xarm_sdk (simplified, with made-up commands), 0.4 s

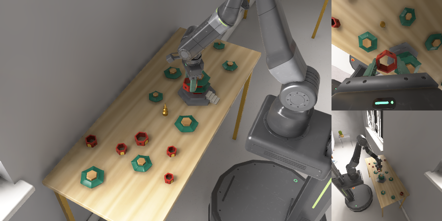R 463 -19 848, 0 0 -100, 67 -74 0, 52. Base. Camera 59 966 1852, 31 -60 -74, -89 -47 0
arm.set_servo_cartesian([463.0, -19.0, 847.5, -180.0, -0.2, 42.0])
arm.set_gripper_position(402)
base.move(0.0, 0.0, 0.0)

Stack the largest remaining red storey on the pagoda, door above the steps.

arm.set_servo_cartesian([468.1, -103.4, 857.3, -180.1, 0.2, 30.8])
arm.set_gripper_position(343)
